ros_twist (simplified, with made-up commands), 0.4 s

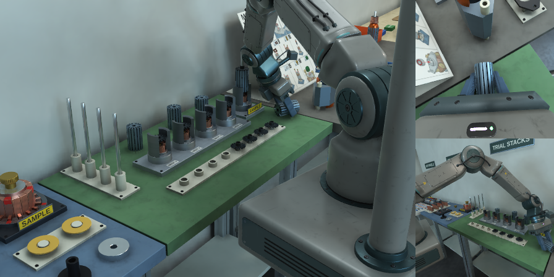R 583 -376 795, -12 -49 -87, -97 23 0, 39. Camera -407 765 1407, 69 -58 -43, -65 -76 -1

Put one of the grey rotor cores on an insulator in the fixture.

twist: {linear: {x: -0.003, y: 0.006, z: 0.055}, angular: {x: 0.21, y: -0.04, z: 0.00}}
gripper: {position: 0.000}
